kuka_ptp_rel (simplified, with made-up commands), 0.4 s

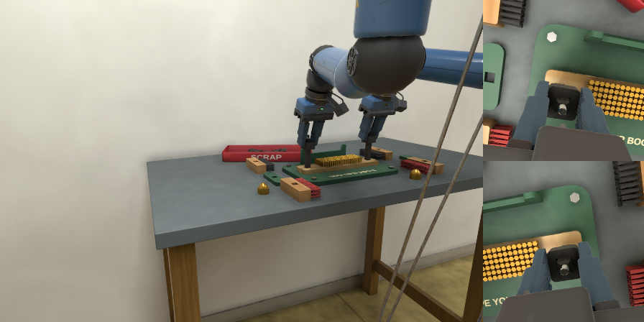R joints -18 -4 105 -6 -82 18, 472 -116 925, 34 -1 -94, -2 -100 0, 31. L joints -20 -2 103 -6 -82 19, 476 97 925, 34 -1 -94, -2 -100 0, 31. Torso joints 812. Base. Camera -252 552 1083, 92 -32 -25, -34 -94 -3

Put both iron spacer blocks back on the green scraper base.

R: PTP_REL {A1 -0.06, A2 -0.11, A3 -8.40, A4 -0.25, A5 8.48, A6 1.05}
R: GRIP(19.3)
L: PTP_REL {A1 -0.01, A2 -0.01, A3 -8.39, A4 -0.23, A5 8.38, A6 0.97}
L: GRIP(19.3)
